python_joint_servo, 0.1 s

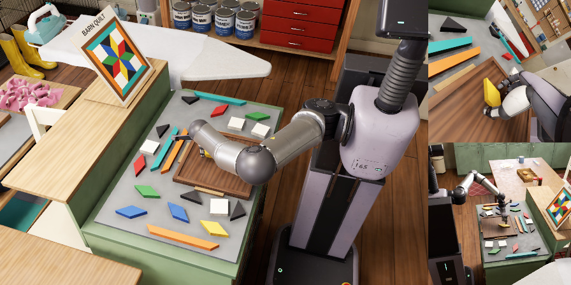R joints 101 22 -74 119 57 -42 61, 33 -502 920, 0 -1 -100, -100 -1 0, 32, tips 13 9 105, 12 71 105, 5 36 62, -9 34 55. Torso joints 798. Base. Camera 870 -234 1846, -67 -19 -71, -27 96 0
arm.servo_j([1.764, 0.383, -1.284, 2.079, 0.988, -0.733, 1.060])
arm.gripper.move(0.032)
arm.move_thumb(0.013, 0.009, 0.105)
arm.move_index(0.012, 0.071, 0.105)
arm.move_middle(0.005, 0.036, 0.062)
arm.move_ring(-0.009, 0.034, 0.055)
torso.move(0.798)
base.move(0.000, 0.000, 0.000)

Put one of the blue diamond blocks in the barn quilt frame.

arm.servo_j([1.736, 0.305, -1.294, 1.945, 0.930, -0.811, 1.120])
arm.gripper.move(0.033)
arm.move_thumb(0.013, 0.008, 0.105)
arm.move_index(0.013, 0.071, 0.105)
torso.move(0.797)
